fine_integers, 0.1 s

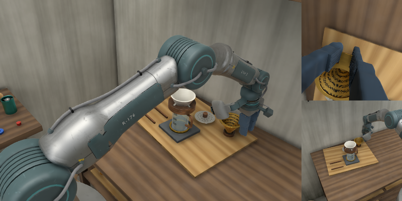R 788 -73 81, 12 -2 -99, -98 14 -13, 18. Base. Camera -36 -382 757, 58 59 -56, 72 -69 2
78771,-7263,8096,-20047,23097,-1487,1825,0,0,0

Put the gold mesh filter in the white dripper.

77694,-6898,12243,-20512,22656,-1451,0,-6,3,1
